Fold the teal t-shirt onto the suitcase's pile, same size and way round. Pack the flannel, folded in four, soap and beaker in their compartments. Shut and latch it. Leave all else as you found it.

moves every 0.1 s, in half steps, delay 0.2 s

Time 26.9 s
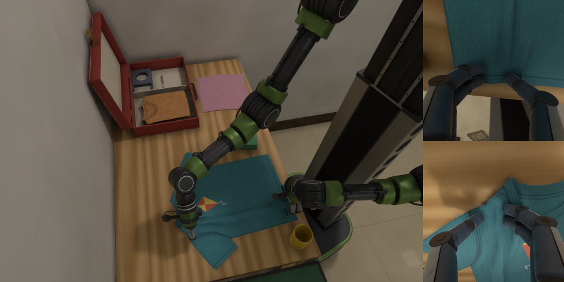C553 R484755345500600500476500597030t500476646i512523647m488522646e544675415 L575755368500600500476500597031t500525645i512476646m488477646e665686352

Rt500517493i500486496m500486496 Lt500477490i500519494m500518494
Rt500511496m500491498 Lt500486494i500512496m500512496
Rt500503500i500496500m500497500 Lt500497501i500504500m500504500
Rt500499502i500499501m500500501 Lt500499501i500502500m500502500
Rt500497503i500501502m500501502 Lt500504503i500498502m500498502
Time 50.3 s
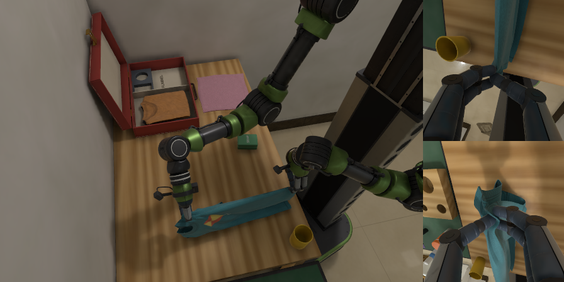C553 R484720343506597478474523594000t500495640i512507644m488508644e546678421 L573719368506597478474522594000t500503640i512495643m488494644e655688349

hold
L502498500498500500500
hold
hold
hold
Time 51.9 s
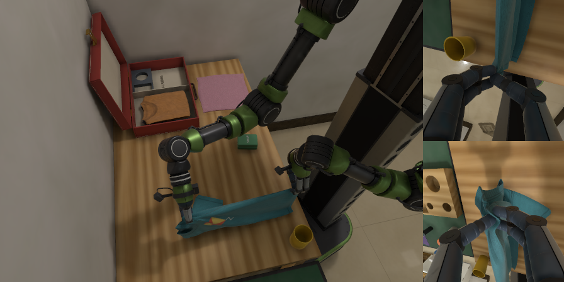C553 R484719341506597477474524594000t500495640i512507644m488508644e546678421 L574719366507597476474525593000t500503640i512495643m488494644e655688349

R494534528 L496534528494500498500
R492538533494500498500 L494538530494500498500
R494538532494500498500 L494538532494500498500
R494540532494500498500 L492540533494500500500
R494540532494500498500 L492540533494500500500
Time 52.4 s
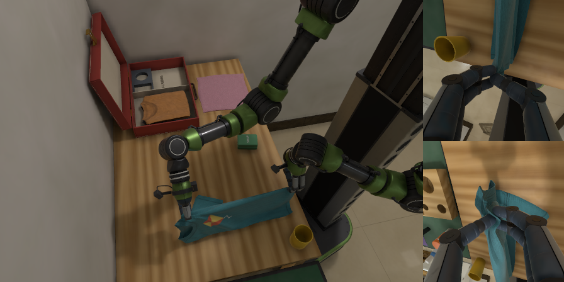C553 R483725346507596473474528593000t500495640i512507644m488508644e547679425 L572725371508596473474528592000t500503640i512495643m488494644e652689348

R492538533494500498500 L494540532
R494538532494500498500 L494540532496500498500
R494538532494500498500 L494540532494500498500
R494540532494500498500 L494538532494500498500
R492538533494500498500 L494538532494500498500
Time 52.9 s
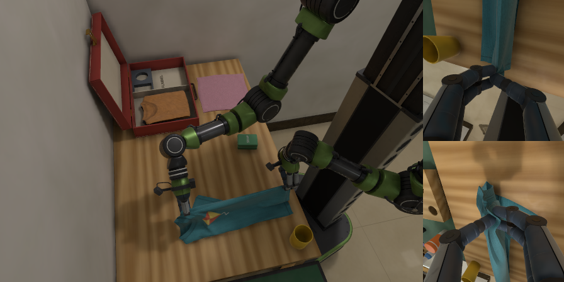C553 R481733352509595469475532591000t500495640i512507644m488508644e547680428 L571733377509595469475532591000t500503640i512495643m488494644e649689348

R492538535494500498500 L494538532
R492536535 L492536535496500500500
R492534537496500500500 L492534537
R492532537 L492534539498500500500
R492532537 L492532539498500500500
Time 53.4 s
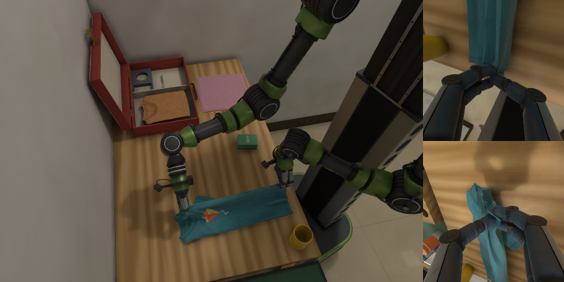C553 R479741359510594466475535590000t500495640i512507644m488508644e546681431 L569740383510593466475536590000t500503640i512495643m488494644e644689349

R492530539498500500500 L492532539m500518491
R492530539 L492530539498500500500
R490528541 L492530541
R490528541 L490528541t500481488i500518491
R490526541 L490528541
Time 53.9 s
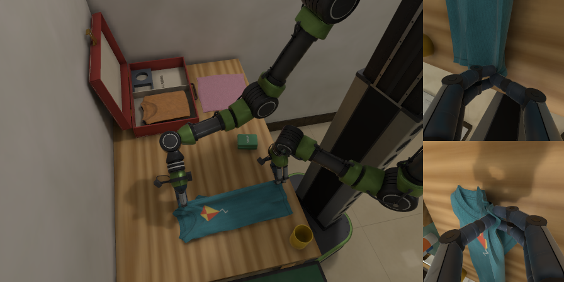C553 R478746365510593465475537590000t500495640i512507644m488508644e546681433 L567746390510593464475537589000t500503640i512495643m488495644e641690350

R490526541 L490526541500500500500
R490524539 L492524539
R492522537 L492522537
R494516530500500500500 L494518530
R495512524 L495514524
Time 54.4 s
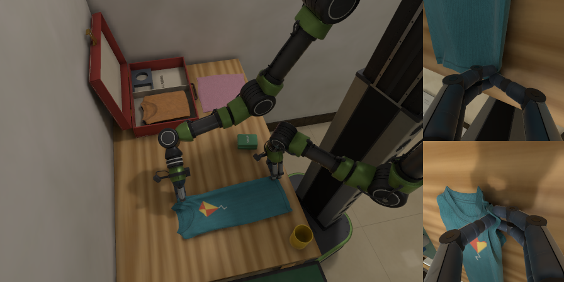C553 R475752373510593464475537590000t500495640i512507644m488508644e543680435 L565752398510593463475538589000t500503640i512495644m488495644e634690355

hold
L500504508
hold
hold
hold
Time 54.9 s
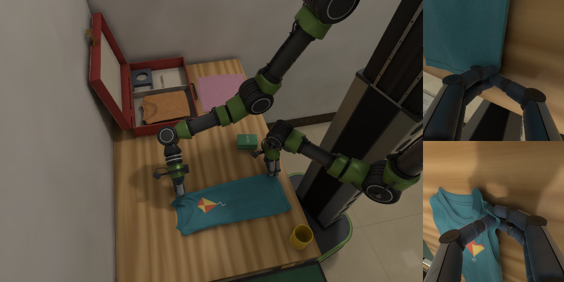C553 R474754377510593464475537589000t500495640i512507644m488508644e542680436 L564754402510593464475538589000t500503640i512495644m488495644e632689356

hold
hold
L502500498
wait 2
R502498504498500500500
R500498506 L502500502
R499500510 L502500502498500500500
R499500512498500500500 L502500504
R497500514496500498500 L500500506
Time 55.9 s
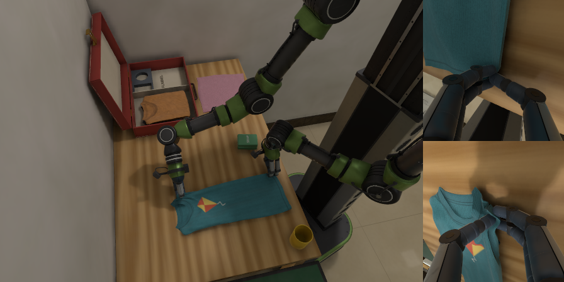C553 R474754378510593464475538589000t500495640i512507644m488508644e543680436 L564754402510593464475538589000t500503640i512495644m488495644e632689356

R497498516 L500500506496500498500
R497498516496500498500 L500502506
R499498516 L500502506
R499500514 L500500506498500500500
R501500510498500500500 L500500504498500500500
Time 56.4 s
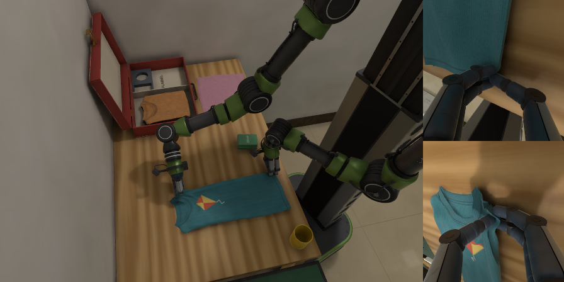C553 R473755380511592462476540588000t500495640i512507644m488508644e541679437 L563754403511592462475540588000t500503640i512495644m488495644e631689357

R500500506 L502500502
hold
hold
hold
R502496502 L502498502t500481489
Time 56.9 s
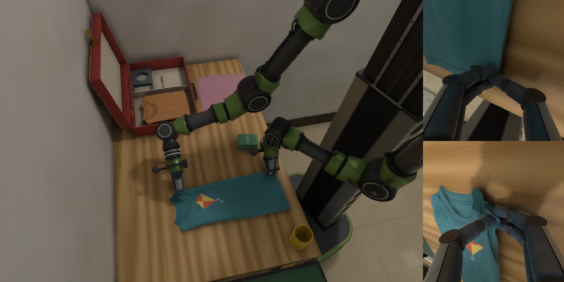C553 R473755382511591461476541588000t500495640i512507644m488508644e541679438 L563755404511591461475541588000t500503640i512495644m488495644e630689358

R502494504t500512494i500489495m500488495 L502496504t500488494i500511494m500511494
R500492506502500500500t500497501i500502500m500501500 L500494506502500500500t500505502i500497500m500497500
R500492506504500502500t500488504i500509502m500509502 L500492506504500502500t500512505i500491502m500491502
R500490506506500502500t500481505i500515502m500515502 L500492506t500522505i500482502m500483502
R500488506506500502500t500485504i500511502m500512502 L500490506506500502500t500513504i500490502m500490502
R502486506506500502500t500488502i500511501m500511501 L500488506506500502500t500513501i500488501m500488501
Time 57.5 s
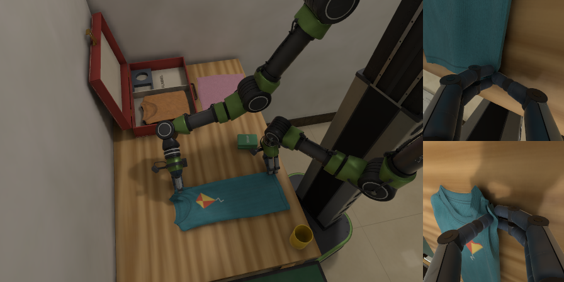C553 R472754383511592462475539589012t500485644i512514645m488515646e542680438 L563754405511592462475540588008t500513644i512487645m488488646e630689358

R500484506506500502500t500496500i500505500m500504500 L500486506508500502500t500504500i500496500m500496500
R500482504508500504500t500495500i500506500m500506500 L500482504508500504500t500507500i500492500m500492500
R500478502510500503500 L500478502510500503500t500503500i500496500m500496500
R502472500514500505500t500495500i500505500m500505500 L502472500512500505500t500506500i500493500m500493500
R504466500516500505500t500496500i500504500m500504500 L502468500516500505500t500504500i500496500m500496500
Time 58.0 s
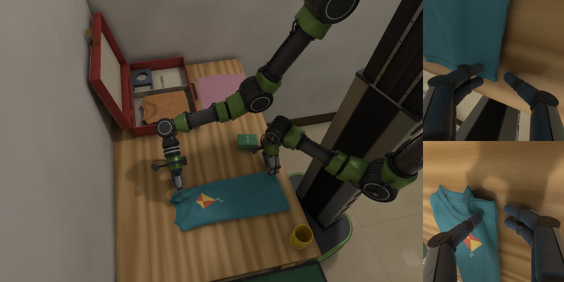C553 R472751384509594466475535590035t500473646i512526646m488526646e543681438 L563751406509594467475535590034t500526646i512475646m488475646e631689357

R504464498518500505500t500495500i500505500m500505500 L504466498518500505500t500506500i500494500m500494500
R502464498518502505500 L504466498518500505500
R502474498 L502474498
hold
hold
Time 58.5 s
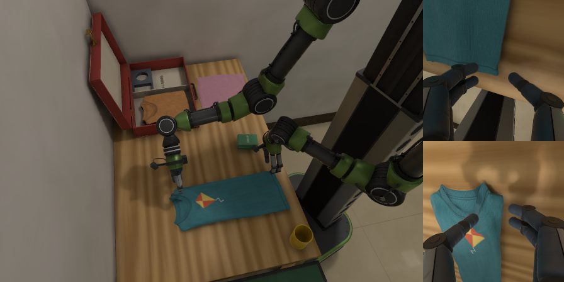C553 R472746384506597476474525593046t500468646i512531646m488531646e546682438 L563746406507597476474525593046t500532646i512469646m488469646e634690354

hold
hold
R502496500 L502498500
R502486500e498490500 L502488500e500490500
R502470500e498474500 L502472500e500474500
R502452500e500456500 L502452500e500458500
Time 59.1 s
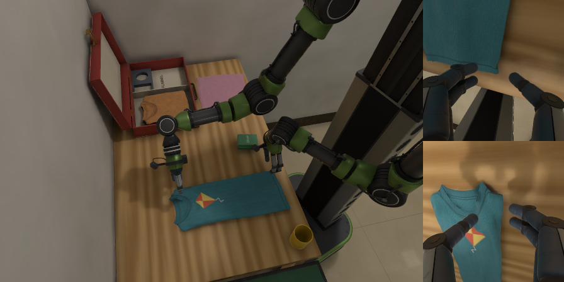C553 R472744384506597478475523594047t500467646i512531646m488532646e547682437 L563744406506597478474523594047t500533646i512468646m488468646e635690354

R502438500e500446500 L502438500e500446500
R504430500e500442500 L502432500e500442500
R504434500e500440500 L502434500e500440500
R504446500e498438498 L502448500e500440500
R502466500e496454498 L502466500e500456500
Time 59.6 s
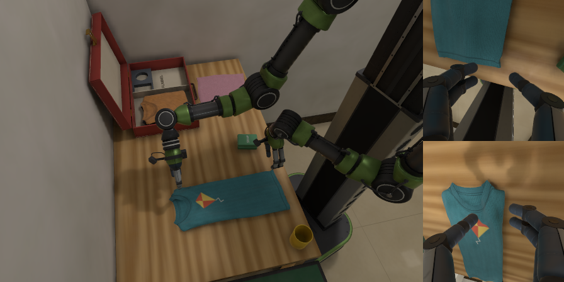C553 R472735384506597478475523594047t500467646i512531646m488532646e547675437 L563735406506597478474523594047t500533646i512468646m488468646e635683354

hold
hold
hold
hold
hold
hold
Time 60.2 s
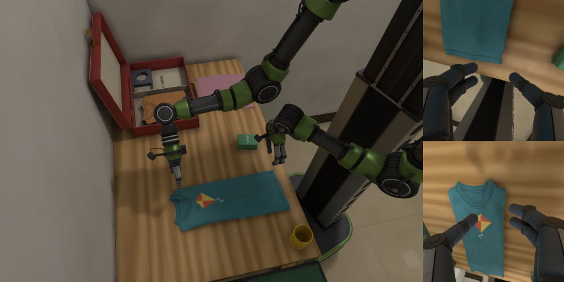C553 R472730384506597478475523594047t500467646i512531646m488532646e547667437 L563730406506597478474523594047t500533646i512468646m488468646e635675354

R508500500502494504500 L495502490498506502500
R512504501502490508500t500499500i500501500m500501500 L487504479496512502500t500501500i500499500m500499500
R520510501503482512500 L472508462492522504500
R526516503503476516500 L461510448490530507500
R532518502505470520500t500499500i500501500 L452512437486538507500t500501500m500499500
R536520502505464522500t500499500i500501500m500501500 L446514429486542507500t500501500i500499500m500499500
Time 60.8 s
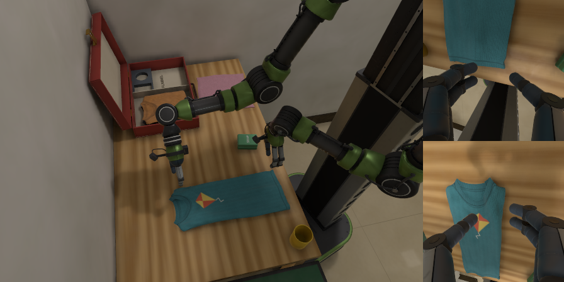C553 R474731385503598480467520592048t500467646i512532646m488532646e549668437 L559731402502597475482525595049t500533646i512468646m488468646e635675354

R540520502505462524500 L444514425486546507500
R540520504505460524500t500499500i500501500m500501500 L444514423486548507500t500501500m500499500
R542520504505460524500i500501500 L446514423488550507500
R542518504505458524500t500499500i500502500m500501500 L448514425488550505500t500501500i500499500m500499500
R546516501503458522500t500499500 L450514427490550505500m500499500
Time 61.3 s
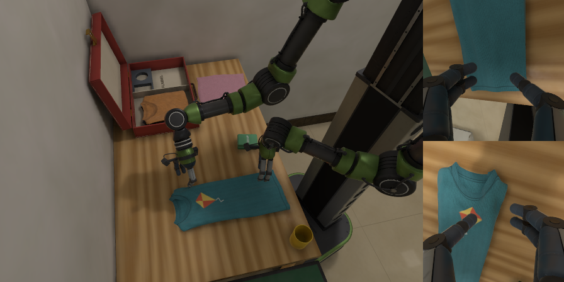C553 R480735385493598482446511583050t500466645i512533646m488533646e554670438 L549733389491594468506533594050t500534646i512467646m488467646e632675355

R546514501503458522500t500499500m500501500 L452514429492550502500t500501500i500498500m500498500
R546512501503458520500t500499500m500501500 L456514430496552502500t500501500m500499500
R546512503503458520500t500499500i500501500m500502500 L458514434498552502500t500501500m500499500
R548510503503458518500t500499500 L462514438500552500500t500501500m500499500
R550510503503456518500t500499500i500501500 L465514442500550500500t500501500
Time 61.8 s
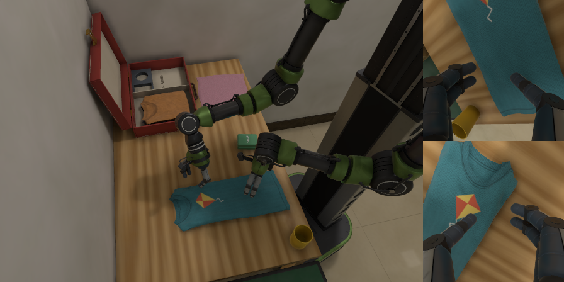C553 R489738386483597481422499563053t500465645i512534646m488534646e564673440 L538736374477592469538537584053t500535645i512465646m488466646e628674355

R550508503501456516500t500499500 L467512446502550500500t500501500
R552508505501456516500t500499500i500501500m500501500 L469512450504550500500t500501500i500499500m500499500
R552506503501456514500t500499500 L473512453508550500500t500501500
R554506505501456514500t500499500i500501500m500501500 L478512457510550497500t500501500i500498500m500498500
R552504505501456512500t500499500 L480510465512550499500t500501500m500499500
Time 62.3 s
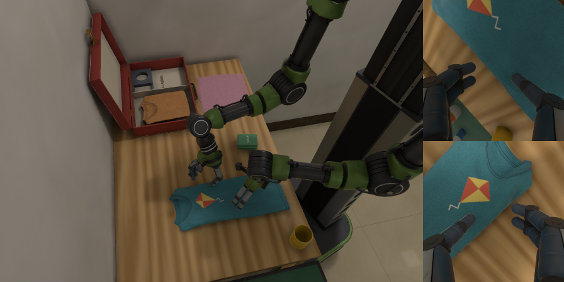C553 R498740387479595476408489538055t500464645i512535646m488536646e572674442 L531739364469593481564536568055t500536645i512465646m488465646e623674354

R554504507501456512500t500499500i500502500m500501500 L484510471514550499500t500501500m500499500
R556502507501456510500t500499500 L487508479516548499500t500501500m500499500
R558502507501458510500t500499500m500501500 L489506485516548499500t500501500
R561502509498458508500t500499500m500501500 L493504488518546499500t500501500
R563500510498458508500t500498500m500502500 L496502492520546499500t500502500i500499500m500499500
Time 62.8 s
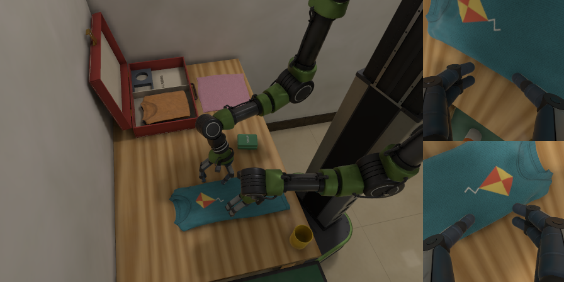C553 R508741387479593470402481510057t500462645i512537646m488536646e579675445 L528741358466594500583530546057t500538645i512463646m488463646e618673352

R565500512498456508500t500499500 L500500496522546501500t500501500
R559500511500458506500t500499500 L502500500524544499500t500501500
R545512509502468496500 L500510502522534491500
R524526505503478486500 L500524504517522483500
R510540503505490478500 L498536506513510477500
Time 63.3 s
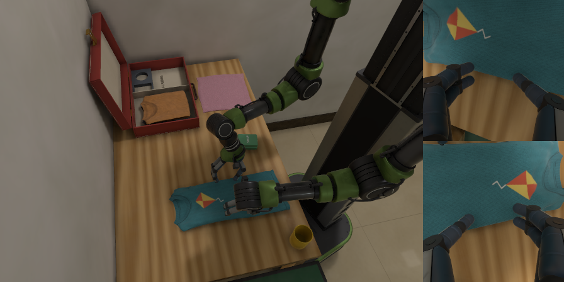C553 R519741389484592465404477484059t500461645i512537646m488538646e585675449 L527742358470593523594524524059t500539645i512463646m488463646e612671349

R502546500505496478500 L496544506509504477500
R500542500503498480500 L498544504505502480500
R502536500503500484500 L500538502503500484500
R502528500 L502530502
R502524500 L504522502
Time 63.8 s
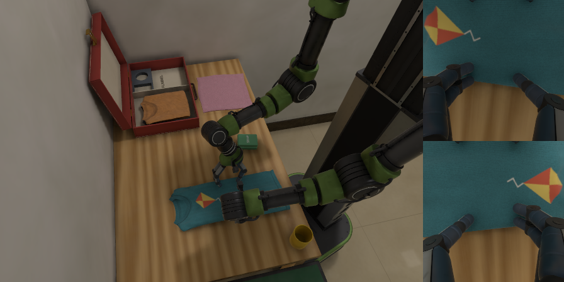C553 R520750390498594466403490479059t500461645i512537646m488538646e578675445 L526750359485594530597509521059t500539645i512463646m488463646e599666348

R502518500 L502516500
R502514500 L502512500
R500510500 L502510500
R500506500
L502504500
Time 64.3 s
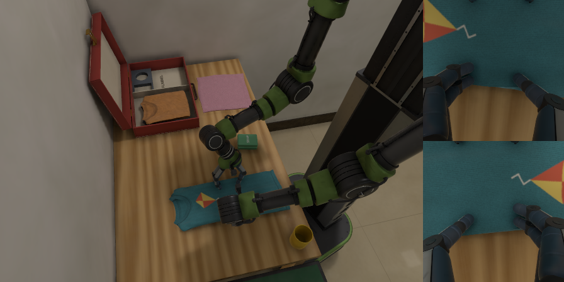C553 R520753390500594467402493479059t500461645i512537646m488538646e576675444 L527753359487594531598507521059t500539645i512463646m488463646e596665347

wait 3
R502502500 L502502500
R502504500 L502504500
hold
Rm500500501
hold
